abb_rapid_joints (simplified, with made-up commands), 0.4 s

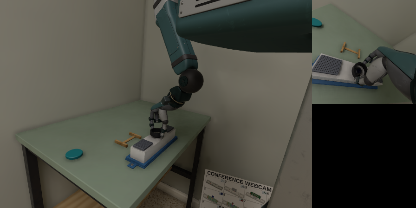R joints -7 77 135 -69 6, 350 56 876, -1 6 -100, 100 4 -1, 32, tips 15 13 124, 15 75 125, 6 45 63. Torso joints 880. Base. Camera -107 387 1133, 79 -55 -26, -55 -83 8
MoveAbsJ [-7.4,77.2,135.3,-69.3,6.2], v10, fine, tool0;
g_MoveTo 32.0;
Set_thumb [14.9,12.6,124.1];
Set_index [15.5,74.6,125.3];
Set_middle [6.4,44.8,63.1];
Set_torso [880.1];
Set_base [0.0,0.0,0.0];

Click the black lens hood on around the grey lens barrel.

MoveAbsJ [-7.3,77.5,135.0,-69.3,5.8], v10, fine, tool0;
g_MoveTo 16.6;
Set_thumb [16.0,23.9,123.2];
Set_index [16.5,63.4,123.3];
Set_middle [6.4,44.8,63.0];
